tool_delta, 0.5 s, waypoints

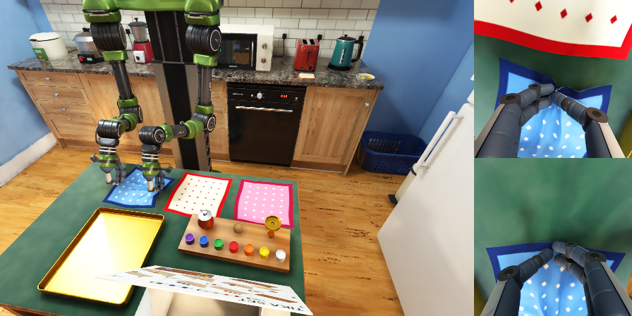R -523 719 723, 0 100 0, 15 0 99, 0, tips 0 -8 143, 12 8 145, -12 8 145. L -339 720 680, 0 100 1, -15 1 -99, 0, tips 0 4 141, 12 -7 144, -12 -8 144. Base. Camera 1534, 0 63 78, 100 0 0

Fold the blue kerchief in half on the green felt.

R500500502500500500500t500504502i500496502m500494501 L500500501t500484491i500514494m500515493 B500500500
